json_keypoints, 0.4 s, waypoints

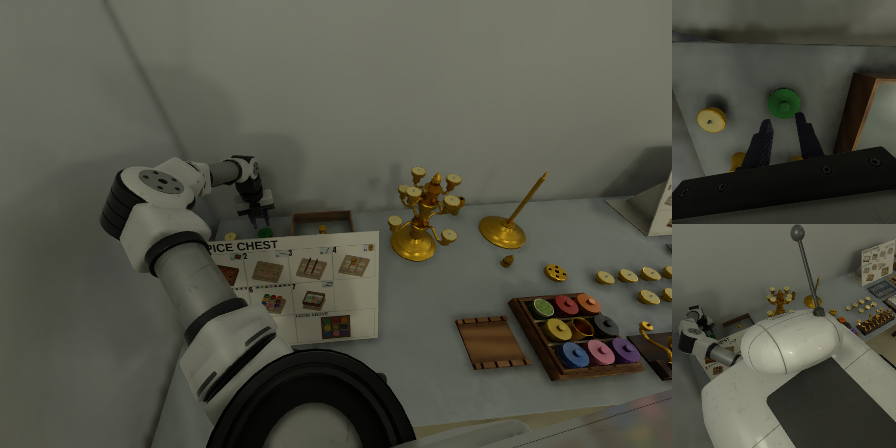R 855 116 67, -2 1 -100, 12 -99 -1, 30. Base. Head -12 48. Camera 247 -16 695, 65 -14 -74, -21 -98 0
{"arm": {"points": [856.7, 114.6, 187.0, 851.6, 140.4, 67.3, 857.9, 90.9, 66.7]}, "base": [0.0, 0.0, 0.000], "head": [-0.208, 0.839]}

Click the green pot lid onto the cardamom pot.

{"arm": {"points": [861.4, 113.1, 142.4, 857.2, 138.7, 22.6, 863.4, 89.2, 22.2]}, "head": [-0.207, 0.839]}
